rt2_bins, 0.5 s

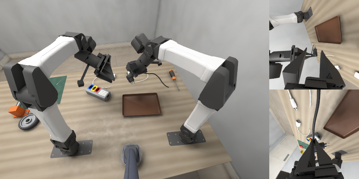R 384 -58 187, 23 48 -85, -81 -40 -44, 7. L 311 75 225, -21 -81 -55, 46 42 -78, 45. Camera -85 -7 639, 62 -6 -79, -9 -100 0

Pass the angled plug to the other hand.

0 84 145 136 122 99 192 255 125 125 130 124 128 126 102
